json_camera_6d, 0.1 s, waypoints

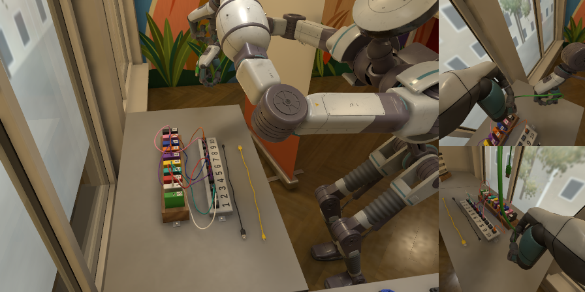R -31 -257 1444, 18 91 37, -77 37 -52, 0, tips 22 46 133, 28 66 136, 9 55 79. L -53 -373 1212, 3 68 73, 90 29 -32, 0, tips 24 -49 134, 28 -65 136, 9 -55 79. Base. Camera 880, 0 -79 -61
{"right": {"position": [-0.031, -0.257, 1.444], "rotation": [0.614, 0.193, -0.766, -0.769, 0.367, -0.524], "gripper": 0.000, "thumb": [0.022, 0.046, 0.133], "index": [0.028, 0.066, 0.136], "middle": [0.009, 0.055, 0.079]}, "left": {"position": [-0.053, -0.373, 1.212], "rotation": [0.429, -0.669, 0.607, 0.903, 0.292, -0.316], "gripper": 0.000, "thumb": [0.024, -0.049, 0.134], "index": [0.028, -0.065, 0.136], "middle": [0.009, -0.055, 0.079]}, "base": [0.000, 0.000, 0.000]}

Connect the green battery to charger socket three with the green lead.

{"right": {"position": [-0.047, -0.358, 1.420], "rotation": [0.496, 0.333, -0.802, -0.861, 0.310, -0.403], "gripper": 0.000, "thumb": [0.028, 0.070, 0.119], "index": [0.032, 0.043, 0.120], "middle": [0.009, 0.055, 0.079]}, "left": {"position": [-0.047, -0.304, 1.219], "rotation": [0.165, -0.865, 0.475, 0.985, 0.124, -0.116], "gripper": 0.000, "thumb": [0.025, -0.059, 0.129], "index": [0.030, -0.055, 0.130], "middle": [0.009, -0.055, 0.079]}, "base": [0.000, 0.000, 0.000]}
